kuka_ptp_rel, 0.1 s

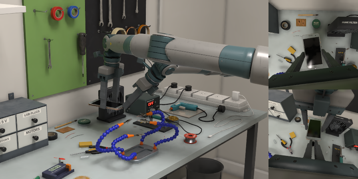R joints 76 -12 -78 68 33 -82 69, 750 232 145, 66 11 -74, 16 -99 0, 10. L joints 96 18 -107 42 102 -80 33, 838 248 139, 9 2 -100, 17 -98 0, 77. Torso joints 638. Camera -403 1572 689, 62 -74 -26, -77 -64 1

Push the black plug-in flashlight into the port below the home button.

R: PTP_REL {A1 0.06, A2 -0.12, A3 0.05, A4 -0.25, A5 0.03, A6 0.08, A7 -0.11}
R: GRIP(0.0)
L: GRIP(67.2)
